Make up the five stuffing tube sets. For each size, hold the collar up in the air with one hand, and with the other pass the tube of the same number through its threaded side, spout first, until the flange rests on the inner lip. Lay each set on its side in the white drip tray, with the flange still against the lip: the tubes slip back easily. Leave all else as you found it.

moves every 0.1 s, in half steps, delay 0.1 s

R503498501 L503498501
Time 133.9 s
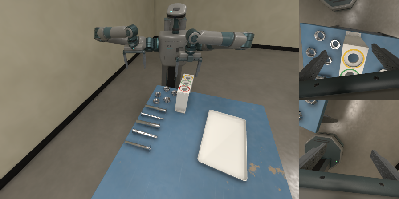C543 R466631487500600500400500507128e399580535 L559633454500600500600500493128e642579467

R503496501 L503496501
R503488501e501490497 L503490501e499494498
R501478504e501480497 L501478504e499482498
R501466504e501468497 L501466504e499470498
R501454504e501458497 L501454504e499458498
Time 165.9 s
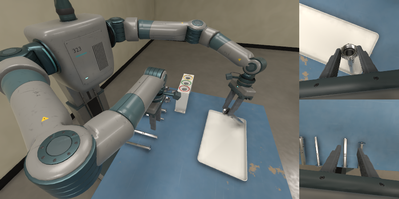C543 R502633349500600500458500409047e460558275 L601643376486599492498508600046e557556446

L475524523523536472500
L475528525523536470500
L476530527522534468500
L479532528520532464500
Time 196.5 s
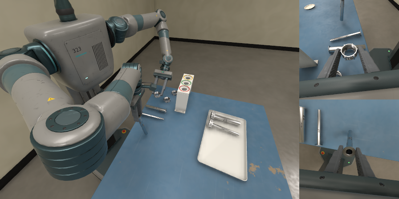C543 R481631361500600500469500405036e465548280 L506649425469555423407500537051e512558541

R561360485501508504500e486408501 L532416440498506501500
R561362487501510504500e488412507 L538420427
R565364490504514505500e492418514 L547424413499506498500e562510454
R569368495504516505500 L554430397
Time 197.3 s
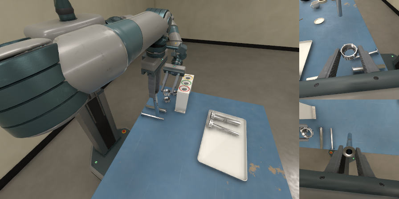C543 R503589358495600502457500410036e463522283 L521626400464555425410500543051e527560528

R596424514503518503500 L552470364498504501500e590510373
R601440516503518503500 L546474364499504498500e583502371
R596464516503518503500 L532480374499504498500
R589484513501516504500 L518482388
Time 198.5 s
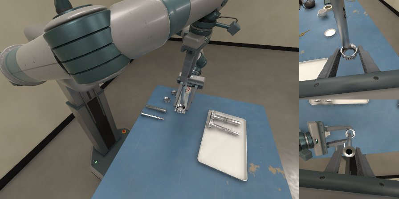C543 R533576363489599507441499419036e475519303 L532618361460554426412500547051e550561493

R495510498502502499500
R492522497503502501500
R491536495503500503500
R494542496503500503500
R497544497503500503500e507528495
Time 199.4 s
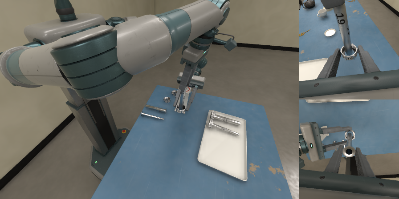C543 R533586362488599509441500419036e476525300 L532619361460554426412500547051e550561493

R497594499
R497598499
R497596499
R496584500
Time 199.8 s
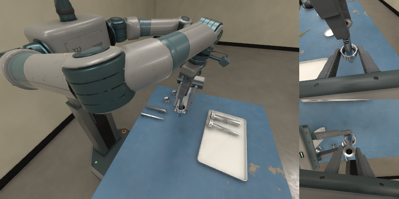C543 R533600362487599509441500419036e477533299 L532619361460554426412500547051e550561493

R496570500
R496554500
R496538500499500498510
R496522500500500500506
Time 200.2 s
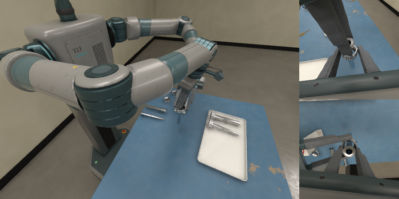C543 R532613362487599509441500419036e478540298 L532619361460554426412500547051e550561493

hold
hold
hold
hold
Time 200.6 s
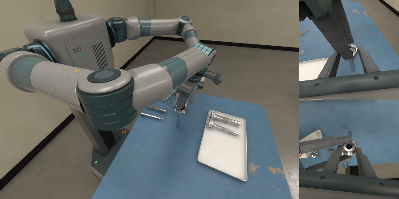C543 R532616362487599509441500419042e478542298 L532619361460554426412500547051e550561493

R497482497
R493466494 L497496499
R490450485 L499496498
R482446475499500498505 L506496498
R475454463 L520498492
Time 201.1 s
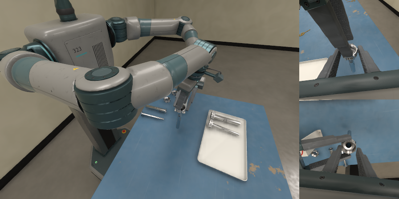C543 R532613361487599509441500419042e477540297 L532619361460554426412500547051e550561493

R467468453499500498500 L540498487499498498500
R456478438499500498500e460482447 L569498479499494496500
R445480431499500496500 L595498474496492495500
R435482433497500497500 L618498467495490493500
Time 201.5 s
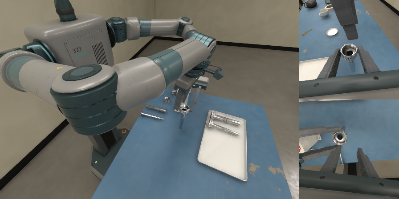C543 R528606355489599509441500419047e472536291 L538619359461555426412500547051e550562491

R427486445496500495500 L630498464495490493500e515518449
R426492464496500495500 L639498461494490491500e515520440
R426498486496500495500 L644498461494488491500e516518436
R428506507496500495500 L644504461494486491500e515522430
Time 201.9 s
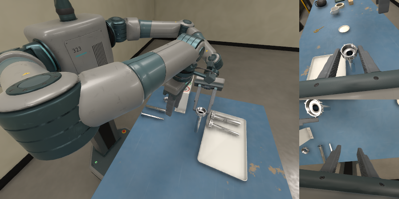C543 R518604345492599507441501419047e463533280 L558619354466554423410504543051e552565485

R428516526496500495500 L644508461494486490500
R429528545496500495500 L644514461494486490500
R432540557496500495500 L641520460493484488500
R437552563495500493500 L632530464493482488500
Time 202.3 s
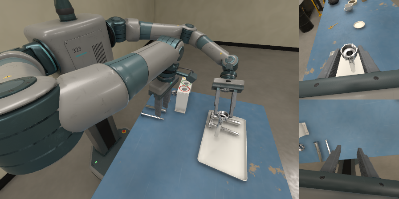C543 R507606348495600505441501419047e459532277 L581620348473553419408510537051e554568474

R443558563495500493500 L618540467493482488500
R456558554495500493500 L593548474494484490500
R468550540496500495500e527520524 L567550480496488489500
R481536523 L537542485499496487500
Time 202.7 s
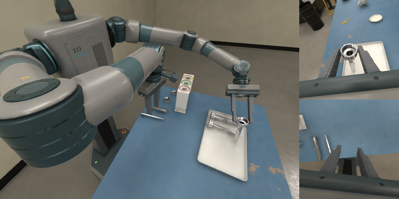C543 R498615357499600501441500419047e464535280 L601626343483551415406516529051e555575461

R489522511499500498500 L513528489503508486500
R493510503 L490516491509522484500
L477510492514534480500
L469506493517540476500
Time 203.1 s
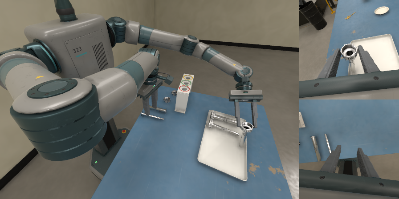C543 R496620360500600500441500420047e466537282 L606632341485552416407523531051e554578455

L467504493518542476500
L466504496518542476500
R498498501 L465506499518542476500
L464508501518542474500
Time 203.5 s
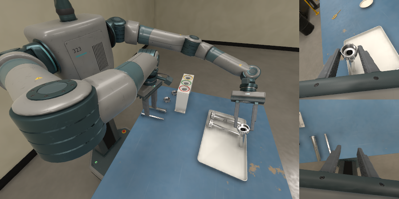C543 R496620360500600500441500420047e466537282 L602633340475562426420530552051e555575445

L464508501518542474500
L465508505519542471500
L464510506520542473500e496468446
L465512509519540471500
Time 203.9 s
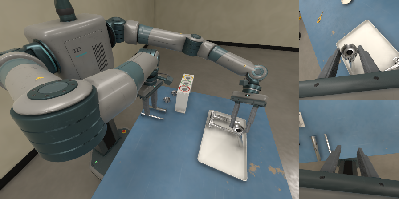C543 R496620360500600500441500419047e466537282 L597635340468573439439534572051e555571438

L463514510517540472500
L464516512516540470500
L465518516518540469500
L466518518518538469500
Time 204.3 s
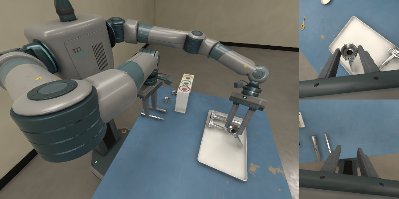C543 R496620360500600500441500419047e466537282 L592638341469583454462534586051e555566434

L467520519518538469500
L467522519517538467500
L469524521515536466500
L470528522514536464500
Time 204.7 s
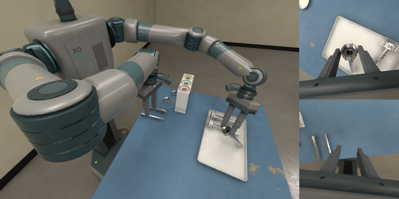C543 R496620360500600500441500419047e466537282 L587642344475592468487529595051e555561435

L472528526514534464500
L472530526513534463500
L472534528513532461500
L475536529510530460500
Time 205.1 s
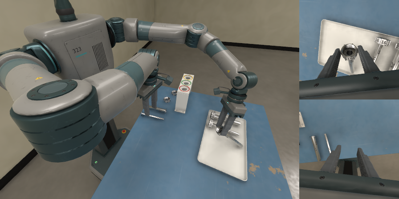C543 R496620360500600500441500419047e466537282 L583647348489597479511522597051e556558437

L477540528509528458500
L479544530507526457500
L480548527504524455500
L480552527501522454500
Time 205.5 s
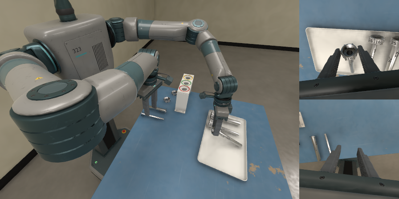C543 R496620360500600500441500419047e466537282 L580653352510598485530512595051e557554440

L483554524496518452500
L485548521493514454500
L487540516489510455500
L488522509488506464500
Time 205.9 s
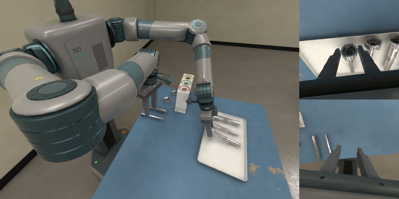C543 R496620360500600500441500419047e466537282 L577662356533593483542502591051e557556442

L491510506489504472500
L492502501
L492504501496502491510
L494504500499500496507
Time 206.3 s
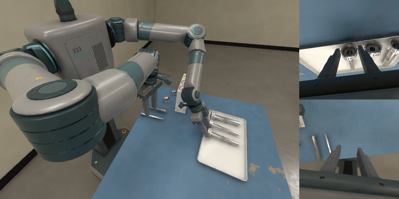C543 R496620360500600500441500419047e466537282 L576665358548585476544500590051e557562444

L496502501
hold
hold
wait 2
R503506512499498498500 L489482504e501484497
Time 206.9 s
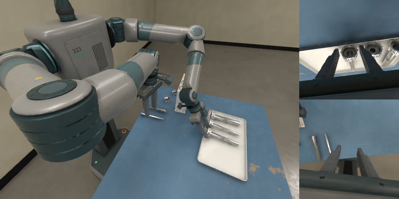C543 R496620360500600500441500419047e466537282 L576666358549584476544500590058e557563444

R509512522499496498500 L480468508
R513518534500494500500 L472454511496498506500
R515520537500494500500 L471452514487496511500
R513518534 L475456512478492521500
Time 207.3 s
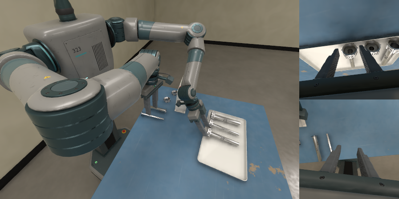C543 R498622363500600500442500418047e468538285 L573662359548584475544502590058e557560445

R511516528500496500500 L478462509472490528500
R509512522 L481468505467490532500
R507512519499496498500 L480468504466488535500
R507512519 L478468504466488535500
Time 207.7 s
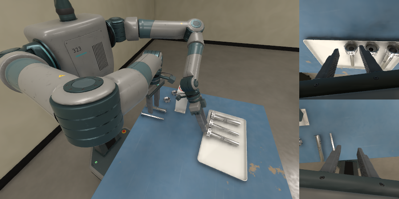C543 R500625368500600500444500417047e472541289 L570656360537586464538521590058e557558456

R505512519 L474464504467488537500
R506512521500498500500 L472462505468488538500
R506512521500496500500 L471460507470488540500
R508514520 L469460508470488540500e489490560
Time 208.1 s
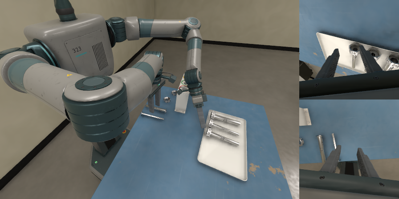C543 R502627371500600500445500416047e474542292 L566651361523584451525543587058e556558470

R508514520500496500500 L465458509472486539500
R508514520 L459456512473486541500
R508514520500496500500 L456452513474486543500
R509516522 L451452517476486544500
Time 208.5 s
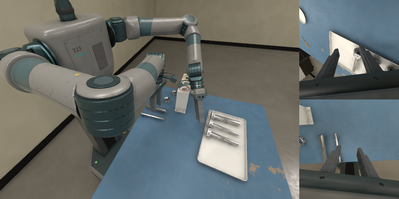C543 R503630374500600500447500415047e477544296 L561645363509579440507560580058e554557480

R509516522 L448450520476486544500
R509516522501496497500 L443450524478486543500
R509516524 L440448528481486544500
R508518525502496499500 L436448534481484544500
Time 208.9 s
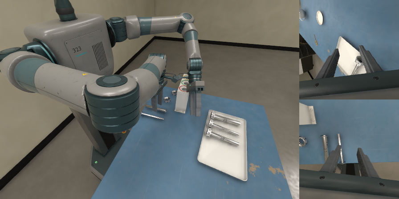C543 R505632378500600499448500415047e479546299 L555638366498573431488568572058e551556490

R508518525500496500500 L432450540483484545500
R509520524500496500500 L430454551486484546500
R510520526 L428456558488484546500
R510522526500496500500 L430460568488482546500
